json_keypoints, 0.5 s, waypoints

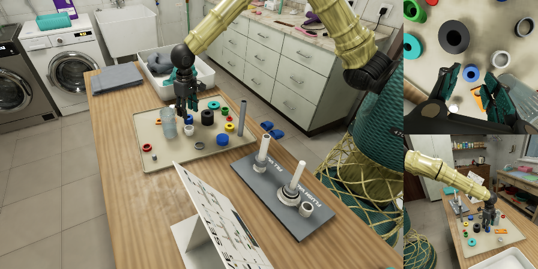R 705 -605 69, 0 0 -100, 98 22 0, 53. Camera 1102 39 612, -43 -60 -67, -79 61 -3
{"arm": {"points": [704.9, -604.2, 189.1, 669.3, -612.6, 69.1, 740.8, -596.5, 69.2]}}

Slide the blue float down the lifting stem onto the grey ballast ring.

{"arm": {"points": [705.1, -602.4, 163.4, 669.8, -611.0, 43.4, 741.3, -594.9, 43.5]}}
